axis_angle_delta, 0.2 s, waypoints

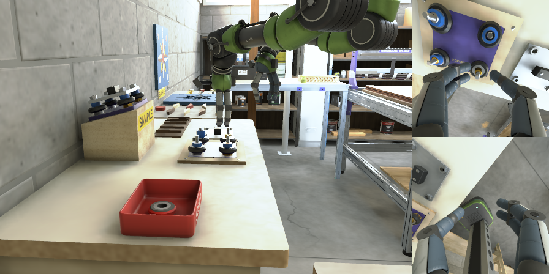R 451 -375 127, 0 0 -100, -45 -89 0, 58, tips 0 -38 145, 12 37 146, -12 37 147. L 522 -115 84, -4 8 -100, 47 -88 -9, 34, tips 0 25 145, 12 -25 146, -12 -26 147. Base. Camera 176 871 291, 36 -90 -24, -93 -37 0

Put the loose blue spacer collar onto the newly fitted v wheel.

right position: 0.1 0.0 0.0; rotation: -0.66 -0.56 0.49 0.9; gripper: 5.8; thumb: 0.0 0.0 0.1; index: 0.0 0.1 0.0; middle: 0.0 0.1 0.0
left position: 3.7 1.4 0.1; rotation: 0.82 0.57 0.02 0.5; gripper: 3.4; thumb: 0.0 0.1 0.0; index: 0.0 0.0 0.0; middle: 0.0 -0.1 0.0
base: 0.1 0.0 0.0
